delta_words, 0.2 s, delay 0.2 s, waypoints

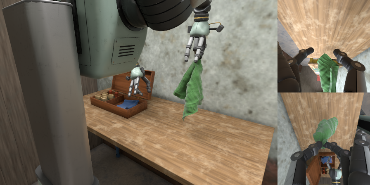R 273 102 805, 5 100 5, -66 7 -75, 0, tips 0 -12 143, 23 85 143, 0 4 143, -23 77 145. L 29 317 952, 36 87 -32, 66 0 75, 49, tips 0 34 145, 23 -103 129, 0 -33 146, -23 -101 131. Base. Camera 520, -1 32 95, 100 2 0

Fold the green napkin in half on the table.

R left 8 up 1 away 1 tipaway 0t500517492i500503497m500480489r500501499 L right 0 tipaway 0 open 1t500500500i500500500m500500500r500498498 B500499500
